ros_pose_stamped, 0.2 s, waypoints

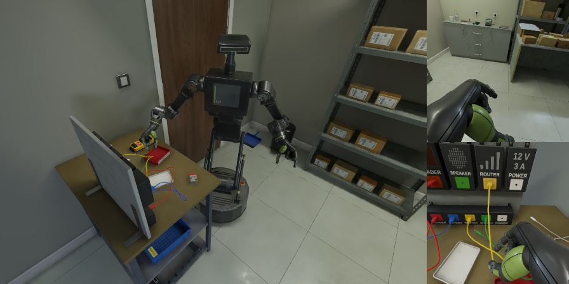R 421 -372 150, 41 36 -84, 66 -75 0, 9, tips 15 30 124, 15 64 125, 6 44 74, -10 40 66, -22 39 59. L 351 397 140, 66 -7 -75, -11 -99 0, 54, tips 15 0 125, 15 -94 126, 7 -44 74, -10 -40 66, -21 -39 59. Base. Camera 1267 158 909, -79 -15 -60, -21 98 3
right_pose: {position: {x: 0.4209, y: -0.3718, z: 0.1505}, orientation: {x: -0.897, y: -0.339, z: -0.265, w: 0.098}}
right_gripper: {position: 0.0092}
right_thumb: {thumb_x: 0.0152, thumb_y: 0.0295, thumb_z: 0.1244}
right_index: {index_x: 0.0153, index_y: 0.0639, index_z: 0.1253}
right_middle: {middle_x: 0.0062, middle_y: 0.0436, middle_z: 0.0743}
right_ring: {ring_x: -0.0098, ring_y: 0.0403, ring_z: 0.0660}
right_little: {little_x: -0.0216, little_y: 0.0388, little_z: 0.0595}
left_pose: {position: {x: 0.3511, y: 0.3966, z: 0.1397}, orientation: {x: 0.933, y: -0.053, z: 0.355, w: 0.019}}
left_gripper: {position: 0.0542}
left_thumb: {thumb_x: 0.0150, thumb_y: 0.0003, thumb_z: 0.1246}
left_index: {index_x: 0.0146, index_y: -0.0940, index_z: 0.1258}
left_middle: {middle_x: 0.0066, middle_y: -0.0437, middle_z: 0.0736}
left_ring: {ring_x: -0.0098, ring_y: -0.0398, ring_z: 0.0659}
left_little: {little_x: -0.0212, little_y: -0.0390, little_z: 0.0594}
base: {forward: 0.0000, left: 0.0000, turn_left: 0.000}

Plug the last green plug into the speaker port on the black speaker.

right_pose: {position: {x: 0.4098, y: -0.4152, z: 0.1205}, orientation: {x: -0.916, y: -0.288, z: -0.267, w: 0.082}}
right_gripper: {position: 0.0091}
right_thumb: {thumb_x: 0.0151, thumb_y: 0.0292, thumb_z: 0.1245}
right_index: {index_x: 0.0149, index_y: 0.0642, index_z: 0.1255}
right_middle: {middle_x: 0.0061, middle_y: 0.0437, middle_z: 0.0747}
right_ring: {ring_x: -0.0098, ring_y: 0.0400, ring_z: 0.0659}
right_little: {little_x: -0.0206, little_y: 0.0389, little_z: 0.0587}
left_pose: {position: {x: 0.3511, y: 0.3969, z: 0.1391}, orientation: {x: 0.934, y: -0.048, z: 0.354, w: 0.019}}
left_gripper: {position: 0.0551}
left_thumb: {thumb_x: 0.0152, thumb_y: 0.0005, thumb_z: 0.1245}
left_index: {index_x: 0.0146, index_y: -0.0939, index_z: 0.1258}
left_middle: {middle_x: 0.0066, middle_y: -0.0433, middle_z: 0.0733}
left_ring: {ring_x: -0.0099, ring_y: -0.0399, ring_z: 0.0657}
left_little: {little_x: -0.0210, little_y: -0.0391, little_z: 0.0586}
base: {forward: 0.0000, left: 0.0001, turn_left: 0.000}
